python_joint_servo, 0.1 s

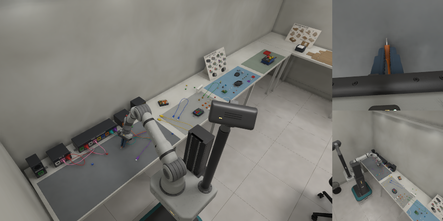R joints 100 63 83 30 49 -138, 43 -581 15, 41 10 -91, 25 -97 0, 9. Torso joints 585. Base. Camera 617 432 1419, -54 -52 -66, -72 69 6
arm.servo_j([1.747, 1.098, 1.443, 0.529, 0.861, -2.400])
arm.gripper.move(0.009)
torso.move(0.585)
base.move(0.000, 0.000, 0.000)

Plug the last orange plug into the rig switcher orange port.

arm.servo_j([1.743, 1.079, 1.450, 0.536, 0.863, -2.373])
arm.gripper.move(0.000)
